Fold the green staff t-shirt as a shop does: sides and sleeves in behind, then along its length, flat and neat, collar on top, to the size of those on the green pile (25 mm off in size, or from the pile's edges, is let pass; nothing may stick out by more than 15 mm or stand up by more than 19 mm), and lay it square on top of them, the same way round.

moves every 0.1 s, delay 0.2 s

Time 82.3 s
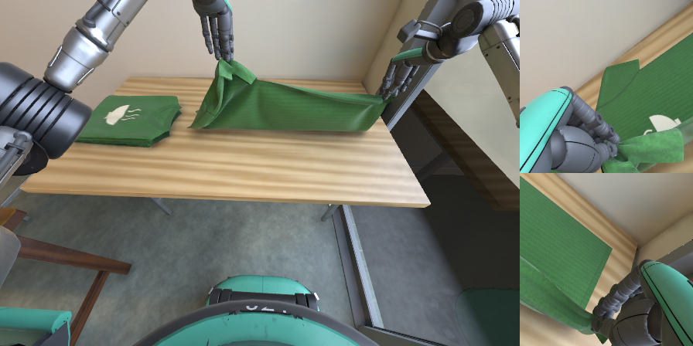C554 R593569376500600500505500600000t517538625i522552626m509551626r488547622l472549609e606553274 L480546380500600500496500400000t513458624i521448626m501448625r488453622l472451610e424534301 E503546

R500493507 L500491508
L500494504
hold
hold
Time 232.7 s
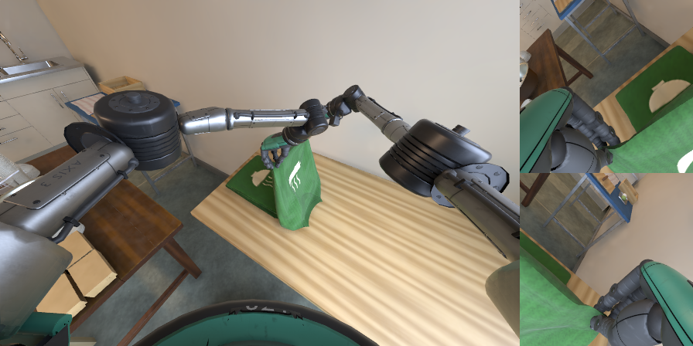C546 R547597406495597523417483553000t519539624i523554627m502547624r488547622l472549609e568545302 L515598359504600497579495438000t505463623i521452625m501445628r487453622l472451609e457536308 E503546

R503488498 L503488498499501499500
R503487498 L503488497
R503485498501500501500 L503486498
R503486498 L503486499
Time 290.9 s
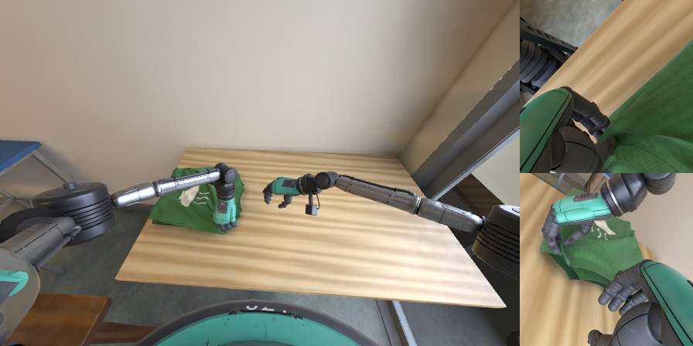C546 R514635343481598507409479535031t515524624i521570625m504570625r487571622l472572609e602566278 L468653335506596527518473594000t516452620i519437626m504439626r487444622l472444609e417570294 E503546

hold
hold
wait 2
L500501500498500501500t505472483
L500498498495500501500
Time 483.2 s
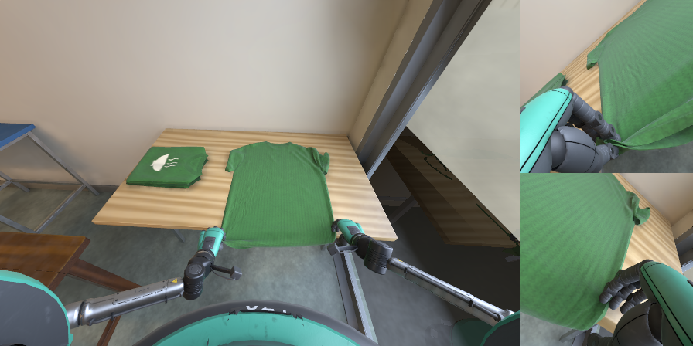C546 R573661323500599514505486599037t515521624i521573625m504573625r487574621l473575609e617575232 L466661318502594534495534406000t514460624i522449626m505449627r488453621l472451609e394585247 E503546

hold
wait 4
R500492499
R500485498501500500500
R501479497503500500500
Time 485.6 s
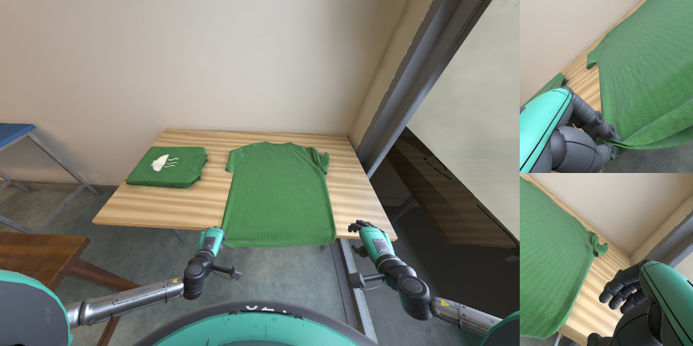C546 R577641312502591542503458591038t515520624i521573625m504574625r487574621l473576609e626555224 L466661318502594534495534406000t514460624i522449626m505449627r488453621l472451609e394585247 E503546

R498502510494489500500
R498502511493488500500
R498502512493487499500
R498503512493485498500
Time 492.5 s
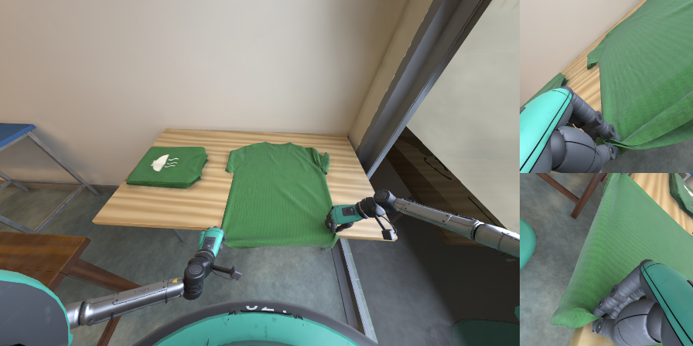C546 R574662330500600500401500514000t515538626i523551626m504553627r487548622l473549609e613565264 L466661318502594534495534406000t514460624i522449626m505449627r488453621l472451609e394585247 E503546

hold
Ri496472486
hold
hold
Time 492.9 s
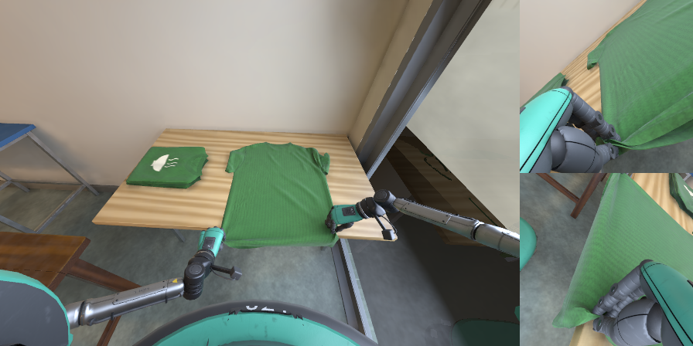C546 R574662330500600501401500514000t515539625i522553626m504553627r487547622l473549609e613565264 L466661318502594534495534406000t514460624i522449626m505449627r488453621l472451609e394585247 E503546

hold
hold
hold
hold
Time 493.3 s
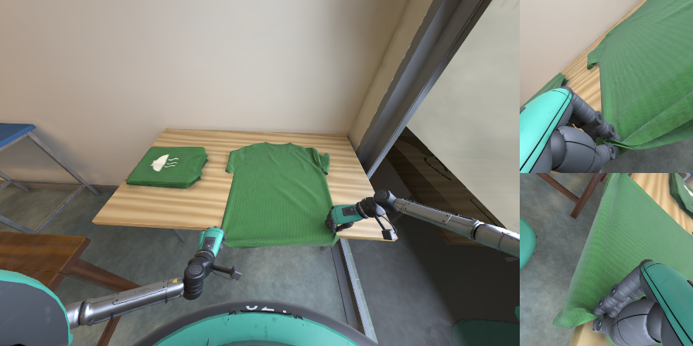C546 R574662330500600500401500514000t515539625i522553626m505553627r487547622l473549609e613565264 L466661318502594534495534406000t514460624i522449626m505449627r488453621l472451609e394585247 E503546

hold
hold
hold
hold
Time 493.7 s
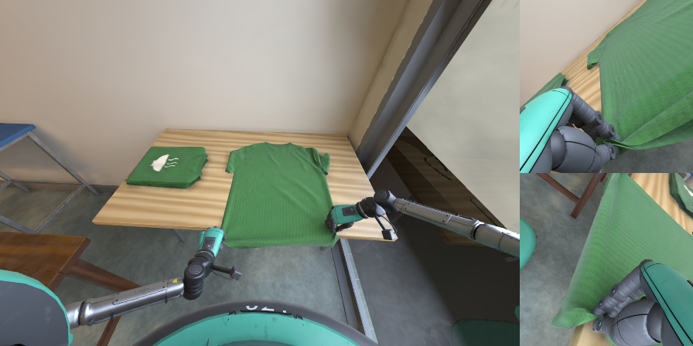C546 R574662330500600500401500514000t515539625i522553626m505553627r487547622l473549609e613565264 L466661318502594534495534406000t514460624i522449626m505449627r488453621l472451609e394585247 E503546

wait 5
R502500499
R504498499
R506496498e503495500
R506495498
R507494498
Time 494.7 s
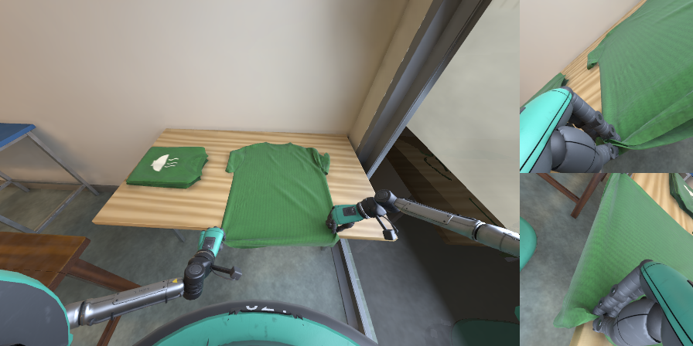C546 R575661329500600500401500514000t515539625i522553626m505553627r487547622l473549609e614564264 L466661318502594534495534406000t514460624i522449626m505449627r488453621l472451609e394585247 E503546

R507494498
R506494499
R505495499
hold
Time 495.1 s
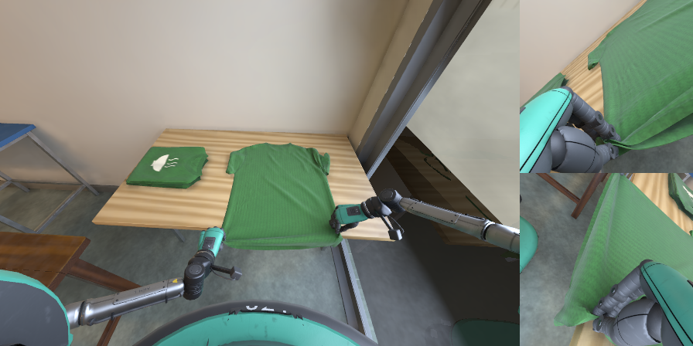C546 R577659329500600500401500514000t515539625i522553626m505553627r487547622l473549609e615562263 L466661318502594534495534406000t514460624i522449626m505449627r488453621l472451609e394585247 E503546

hold
hold
hold
hold
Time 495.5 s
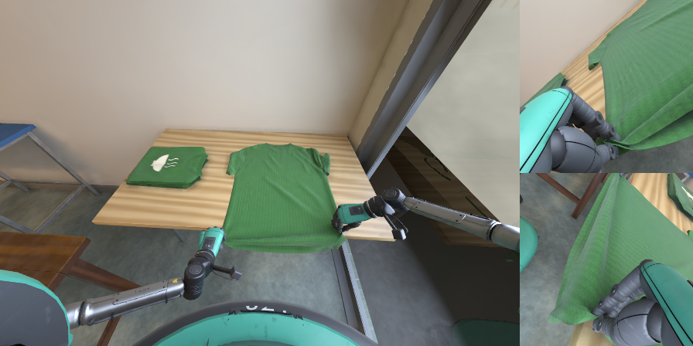C546 R578658328500600500401500514000t515539625i522553626m505553627r487547622l473549609e616561262 L466661318502594534495534406000t514460624i522449626m505449627r488453621l472451609e394585247 E503546

hold
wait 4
R499496500 L501495500499503500500
R497492501 L503491501498507500500
R495489502 L504488502497509500500
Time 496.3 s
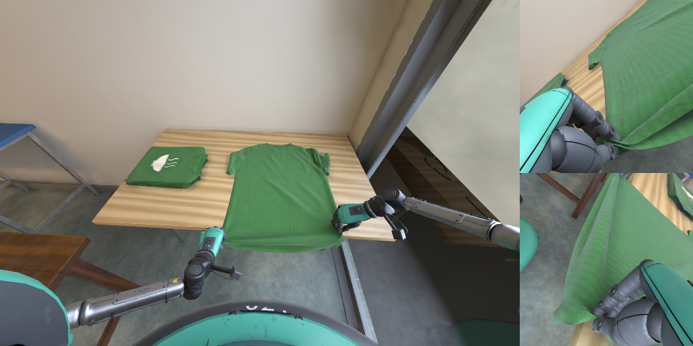C546 R578658328500600500401500514000t515539625i522553626m505553627r487547622l473549609e616561262 L466661318502594534495534406000t514460624i522449626m505449627r488453621l472451609e393584247 E503546

R493488502 L505488501496510501500
R492488502 L507487501496512501500
R491488503 L509486502496514501500
R489489503 L509486503495514501500
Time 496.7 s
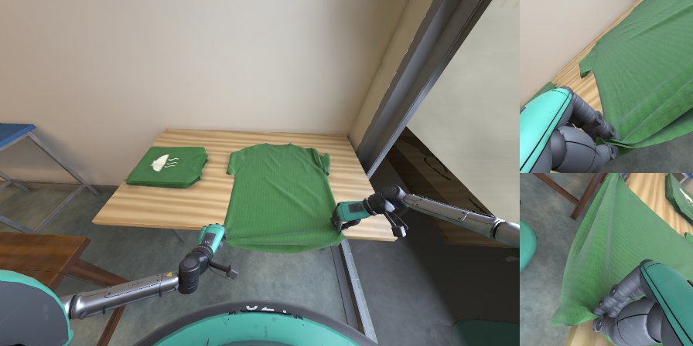C546 R576654329500600500401500514000t515539625i522553626m505553627r487547622l473549609e617559262 L468657318505595530483530406000t514460624i522449626m505449627r488453621l472451609e390580249 E503546

R486489503 L511487503495515501500
R484490503499500499500 L514488503495516501500
R482490504 L515489502495517502500
R480491504500500498500 L517489503495518503500
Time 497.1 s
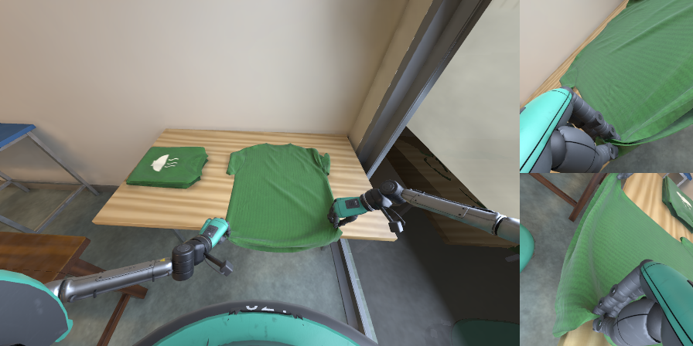C546 R571649330500600500401500514000t515539625i522553626m505553627r487547622l473549609e617558263 L472651319509597522463524410000t513460624i522449626m505449627r488453621l472451609e387575254 E503546

R479492504500500498500e497495509 L520489503495518503500
R479494504500500497500 L522490503495518503500
R479496505500500497500 L522492503495518503500
R479499505499500497500 L522494503495519503500
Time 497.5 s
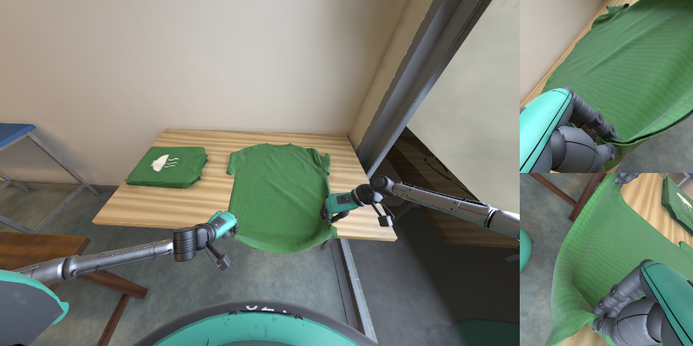C546 R563646332503600500401503514000t515539625i522553626m505553627r487547622l473549609e616556266 L480647320509599513441516421000t513460624i522450626m505448627r488453621l472451609e388571263 E503546

R479502505499500497500 L522496503495519504500e513489533
R480505506500500497500 L521499504496518505500e517489535
R480506506500500497500 L521502504496518506500
R481508506500500497500 L521505504495517506500
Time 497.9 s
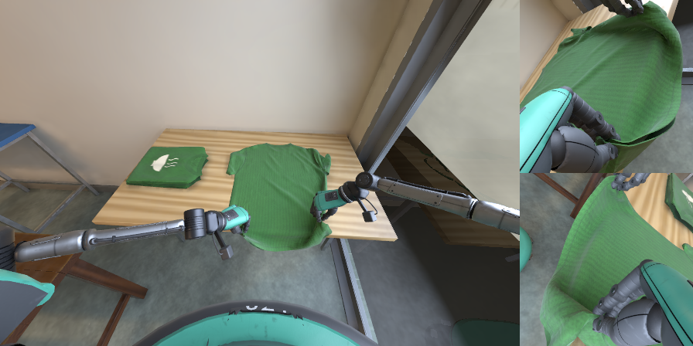C546 R555646334508600499401508514000t515539625i522553626m505553627r487547622l473549609e612557272 L489645320506600505421508439000t513459624i522450626m505448627r488453621l472451609e393567276 E503546

R482509506500500497500 L521506504496517507500
R485509505500500497500 L520507503497516507500
R487509504500500497500 L519508503497515507500
R489511503500500497500e488502511 L517509503497513506500m501517491
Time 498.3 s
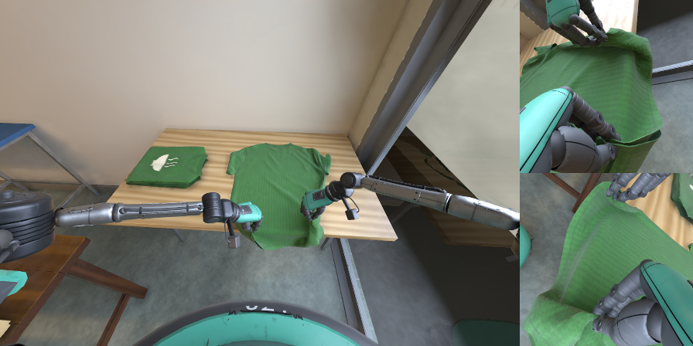C546 R547649336512599499402512513000t515539625i522553626m505553627r487547622l473549609e607559277 L497647322497600499409497459000t513459624i522450626m505448627r488453621l472451609e404564288 E503546

R490512503 L515510502498512505500
R492511503500500498500 L513512502499511505500
R493511502 L512514501499509504500
R494510502500500499500 L510514502499508504500
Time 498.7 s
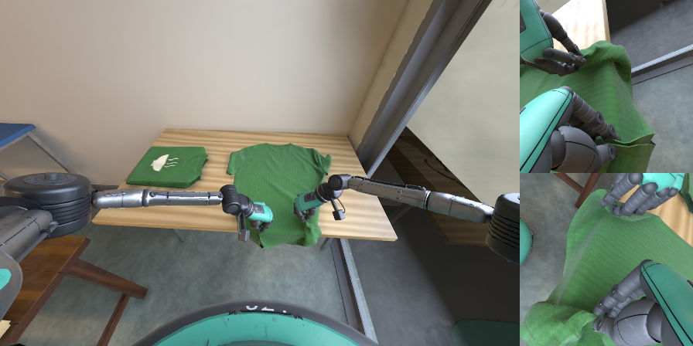C546 R543654338515599498402516513000t515539625i522553626m505553627r487547622l473549609e602561281 L503652323489599497403488477000t512459624i522450626m503448627r488453621l472451609e414564295 E503546

R495510501 L508513501500506503500
R498506501500500499500 L505508501500504502500
hold
R500499500
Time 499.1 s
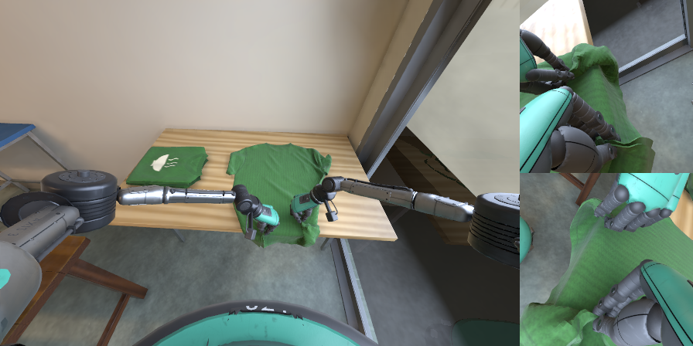C546 R541658339517599498402517513000t515539625i522553626m505553627r487547622l473549609e599564282 L507657324483599498402483487000t512459624i522450626m502448627r488453621l472451609e421566297 E503546

hold
hold
hold
hold
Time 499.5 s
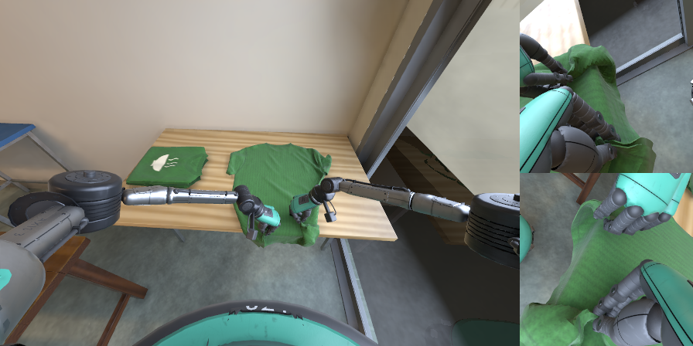C546 R541658339517598498402518513000t515539625i522553626m505553627r487547622l473549609e599563282 L507657324483599498402483488000t512459624i522450626m502448627r488453621l472451609e421566297 E503546

R502495499 L496495499500497499500
R504491498500500501500 L493490499501494498500
R505488498 L490486500501492497500
R506487497500500502500 L488486499501491496500e480492495
R508486497500500502500 L486487499501490496500
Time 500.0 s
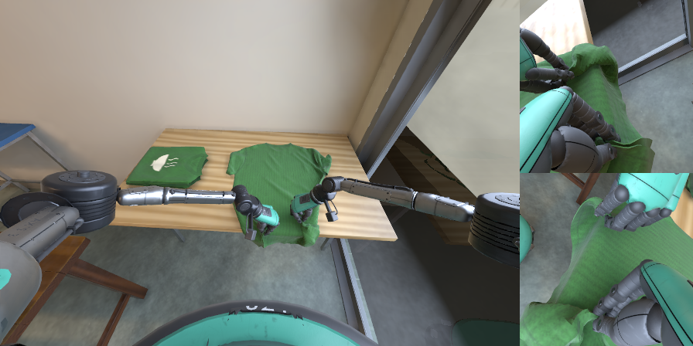C546 R542656338517599498402517513000t515539625i522553626m505553627r487547622l473549609e601562281 L505655323485599498403485482000t512459624i522450626m502448627r488453621l472451609e417565296 E503546

R511487497500500502500 L485488499501489495500
R512488496500500502500 L483489498502487494500
R514489495500500503500 L481490498502486494500
R516489494500500503500 L479492497503485493500
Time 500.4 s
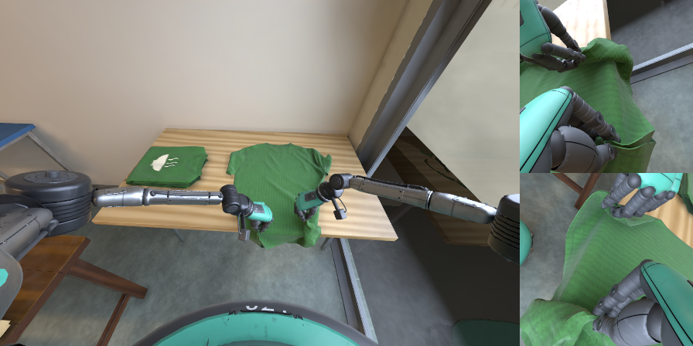C546 R545650337514599498402514513000t515539625i522553626m505553627r487547622l473549609e606559277 L499649323492600497406492468000t512459624i522450626m502448627r488453621l472451609e407563291 E503546

R519490494501500504500 L478493497504484493500
R521491494501500504500 L478495496504484493500
R522493494500500504500e512493487 L478496496505484493500
R522496495500500504500 L478499496505483494500
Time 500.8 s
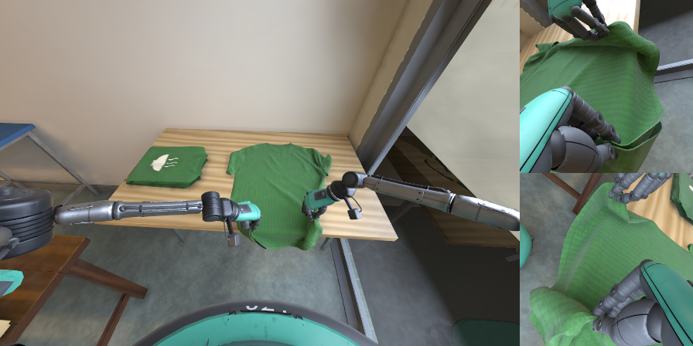C546 R552646335509600499401509513000t515539625i522553626m505553627r487547622l473549609e612558271 L491646322502600501415502448000t513459624i522450626m502448627r488453621l472451609e396565280 E503546

R522499496500500503500 L478502497504482495500
R523504494500500503500 L478505497504481496500
R523506495500500503500 L478507497504481497500
R522509495500500503500 L480510497504482498500
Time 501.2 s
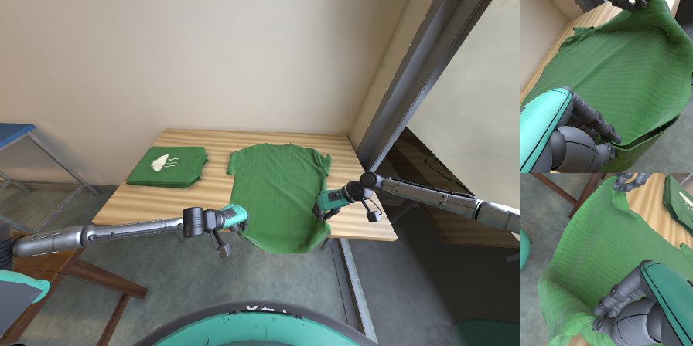C546 R561645333504600500401504513000t515539625i522553626m505553627r487547622l473549609e616556267 L483646322509599509430513429000t513459624i522450626m502449627r488453621l472451609e389569267 E503546

R520510496 L481511498504483498500
R518512496500500501500 L483511498504483498500
R515512497500500501500 L485511498504484498500
R513512498 L487513498504486498500
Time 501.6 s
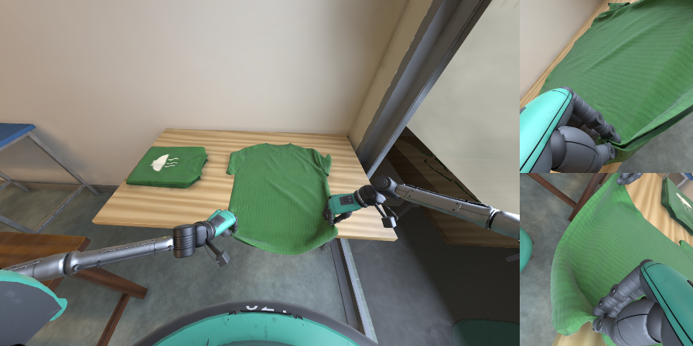C546 R569649331501600500401501513000t515539625i522553626m505553627r487547622l473549609e617558264 L475650321509598516451519415000t513459624i522450626m502449627r488453621l472451609e387573258 E503546

R511513498 L488514499504487499500
R509514499 L489515499503488499500
R508514499 L491515499503489499500e507511494
R506512499 L493514499503490500500
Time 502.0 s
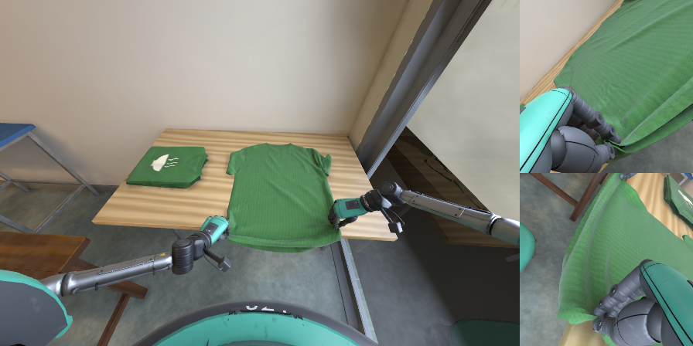C546 R575654330500600500401500513000t515539625i522553626m505553627r487547622l473549609e616561263 L469655321508597523470524408000t513459624i522450626m502449627r488453621l472451609e389577252 E503546

R505510499 L495512499503492500500
R503506500 L497508499
hold
hold
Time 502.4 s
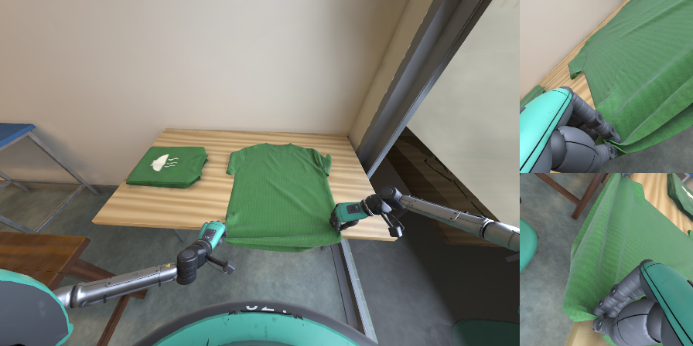C546 R577659330500600500401500513000t515539625i522553626m505553627r487547622l473549609e614563264 L467661320506596527481528406000t513459624i522450626m502449627r488453621l472451609e391581250 E503546

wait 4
Rt505539478i497477489m500488493r500503501l499502500 L499500500t507465480i496520490m502512493r499497501l499497501
Rt502516492i499496497m499502497r500508500l497511501 Lt504487493i498502497m501497497r500491501l498487501
Rt500489499i499514500m500516500r498525502l498522501 Lt503512500i499484501m501484499r499480502l499480501
Rt500480500i499520499m501520500r499523500l500522500 Lt503521501i499483500m502479501r500478500l500480500
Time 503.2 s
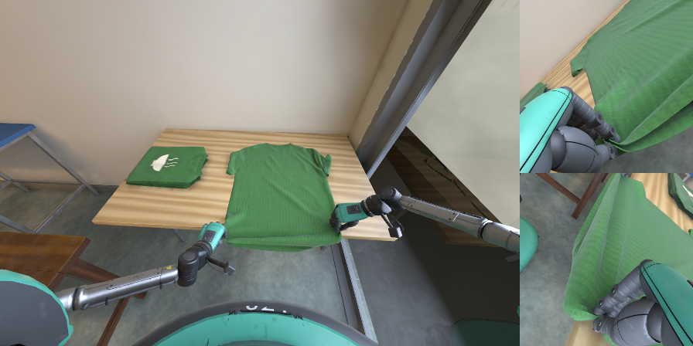C546 R577659330500600500401500513000t515539625i522553626m504553627r487549622l472550609e614563264 L466661320505596527482528406000t513459624i522450626m501449627r487451622l472450610e391581250 E503546

Rt501476500i499520498m501517499r501516499l502515499 Lt503525501i499478499m502483499r501487499l501488499
Rt500486500i500511499m500508499r502506498l502507499 Lt500514500i500487499m502491499r501491499l501493499
Rt500496500i500503500m500502499 Lt500504500i500494500l501495499
Rt500501500m500499500r500501500
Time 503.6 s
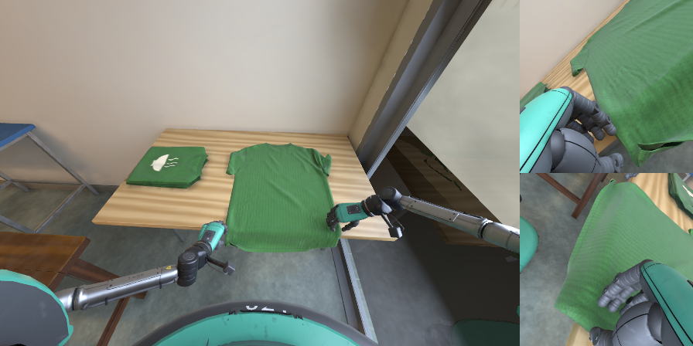C546 R577659330500600500401500513037t515521624i521573625m504573625r487572622l472574610e614563264 L466661320505596527482528406036t516479624i521429625m504428626r488430622l471429610e391581250 E503546

Lm500501500
Rt500501500i500499500 Li500501500
hold
hold
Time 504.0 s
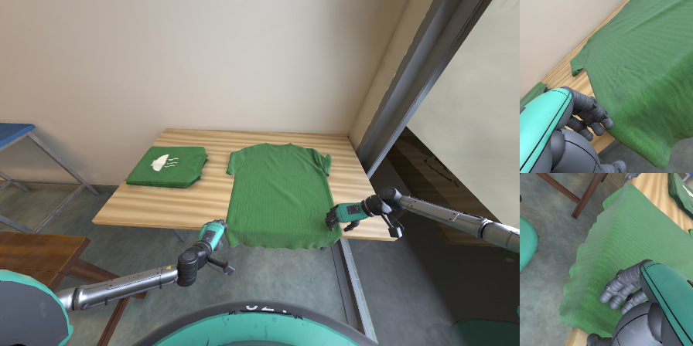C546 R577659330500600500401500513038t515520624i521574625m504573625r487573621l473575609e614563264 L466661320505596527482528406039t516480624i521426625m504427625r488426622l472424609e391581250 E503546

hold
hold
hold
hold
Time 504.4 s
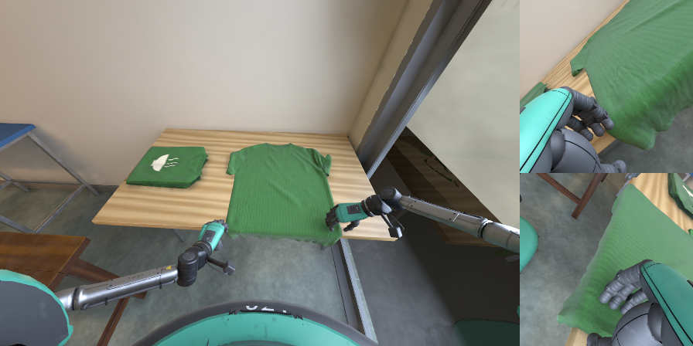C546 R577659330500600500401500513037t515520624i521573625m504573625r487573621l473575609e614563264 L466661320505596527482528406038t516480624i521427625m504427625r488426622l472424609e391581250 E503546

hold
hold
hold
hold
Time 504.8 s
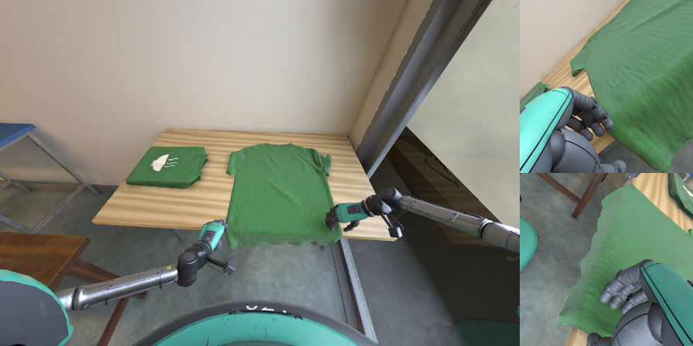C546 R577659330500600500401500513037t515520624i521573625m504573625r487573621l473575609e614563264 L466661320505596527482528406038t516480624i521427625m504427625r488426622l472424609e391581250 E503546

hold
hold
hold
hold
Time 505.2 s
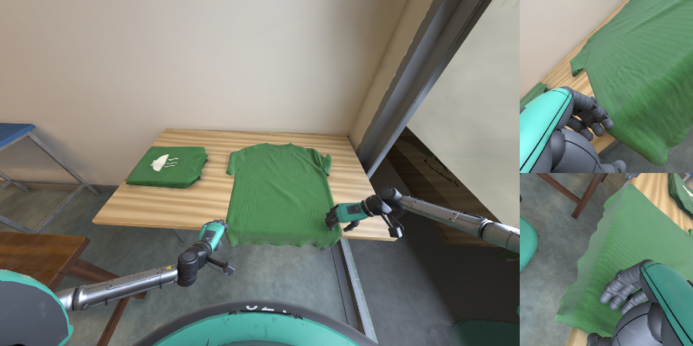C546 R577659330500600500401500513037t515520624i521573625m504573625r487573621l473575609e614563264 L466661320505596527482528406038t516480624i521427625m504427625r488426622l472424609e391581250 E503546

R501492500500501500500 L499493500498499500500
R502483500500502500500 L498485501497498500500
R503476501501503500500e511483494 L497479502497497501500
R502474501500503500500 L497477501497498501500
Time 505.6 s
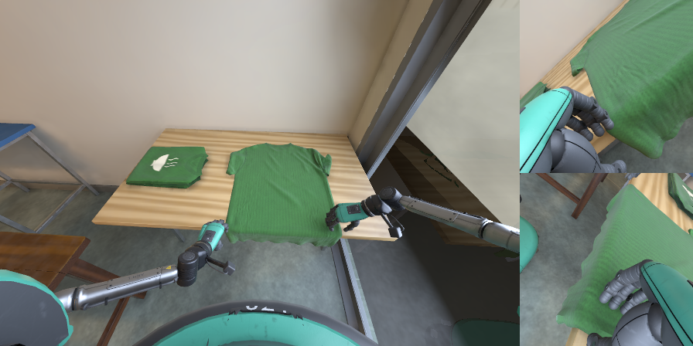C546 R578657330500600500401500514037t515520624i521573625m504573625r487573621l473575609e616561263 L466659320505596526483526405038t516480624i521427625m504427625r488426622l472424609e390580251 E503546

R501474502500505500500 L498476502496499501500
R499474504500506500500 L499476504496499501500
R498475508500508500500 L501475509496500501500
R497475513500510500500 L501475513496500500500
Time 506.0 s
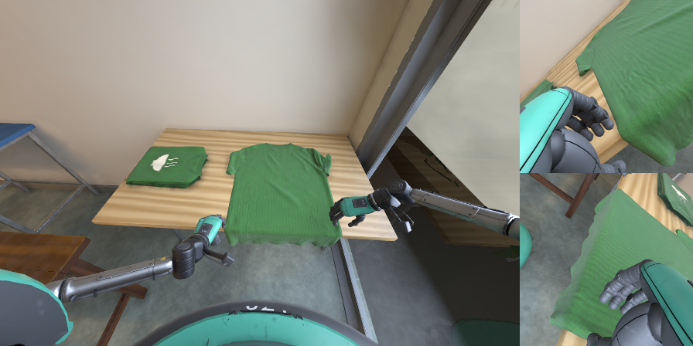C546 R578647331500600500402500520037t515520624i521573625m504573625r487573621l473575609e620555260 L465650321503598521485522404038t516480624i521427625m504427625r488426622l472424609e387575253 E503546

R495477517500513500500 L503474519496501500500
R493477521500514500500 L504474525496502500500e502492519
R491477524500516500500 L505474531496503501500e505493523
R490477527500517500500 L505475535496502501500e507495523
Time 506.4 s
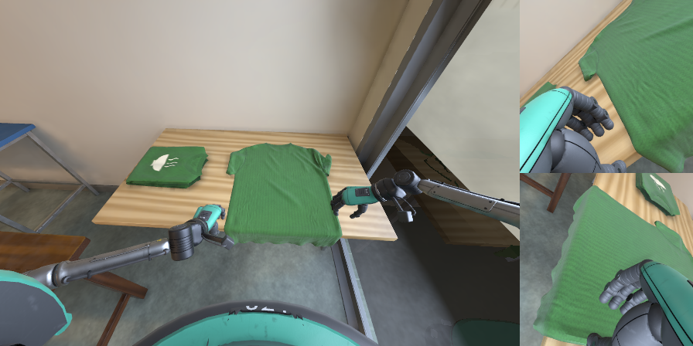C546 R577637336500600500406500535037t515520624i521573625m504573625r487573621l473575609e621551259 L466640327503599516484516403038t516480624i521427625m504427625r488426622l472424609e387572258 E503546

R491478527500517500500 L506475537497502500500e510497524
R491478526500517500500 L506475537497503500500
R490478525500516500500 L506475535497503501500
R490477524500516500500 L506475533497502501500
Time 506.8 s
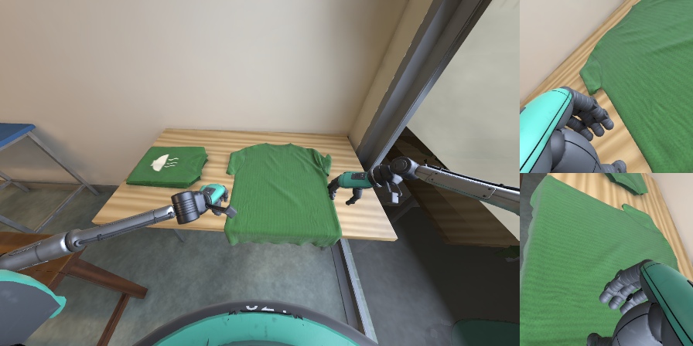C546 R573628347500600500417500556037t515520624i521573625m504573625r487573621l473575609e620549263 L468630341503599511480511403038t516480624i521427625m504427625r488426622l472424609e390570267 E503546

R491478524500516500500 L506477532497502500500
R491479524501515500500 L506477531498502500500
R492480523501515500500e494490513 L505478531498502500500
R491480522500515500500 L506479530498502501500
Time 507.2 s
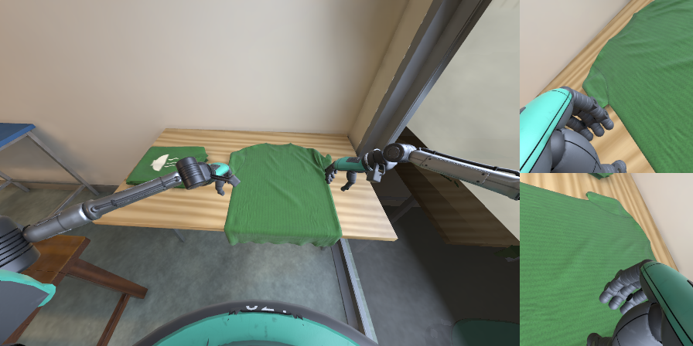C546 R569619357500600500432500573037t515520624i521573625m504573625r487573621l473575609e618546268 L470620354502600506476506403038t516480624i521427625m504427625r488426622l472424609e395569277 E503546

R491481522500514500500 L505480529498502501500
R491483522500513500500 L506481528498502500500
R492484521500513500500 L505483527499502500500
R492485519500512500500 L505484525499502500500
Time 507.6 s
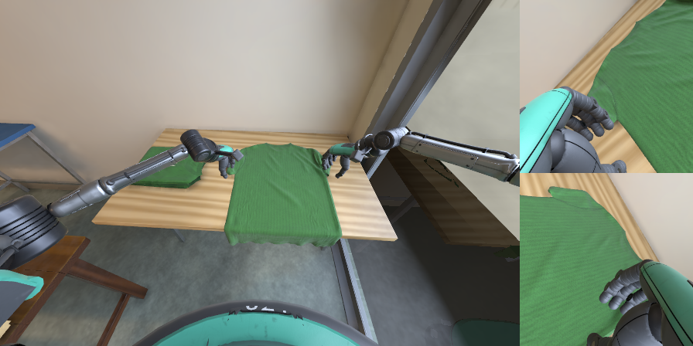C546 R565611366500600500448500585037t515520624i521573625m504573625r487573621l473575609e615543274 L473612366501600503473503404038t516480624i521427625m504427625r488426622l472424609e402567285 E503546

R493487517500511500500 L504486523
R493488516501510500500 L504487521499501500500
R494490514501509499500 L504489519499501501500
R495492512500507499500 L504491516e511491511
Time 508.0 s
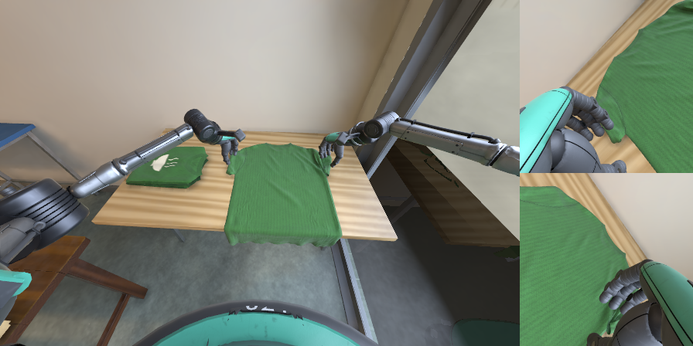C546 R562605374500600500462500593037t515520624i521573625m504573625r487573621l473575609e611541279 L475606376501600501471501404038t516480624i521427625m504427625r488426622l472424609e409565292 E503546

R497495507500504500500 L502495509500501500500
hold
hold
hold
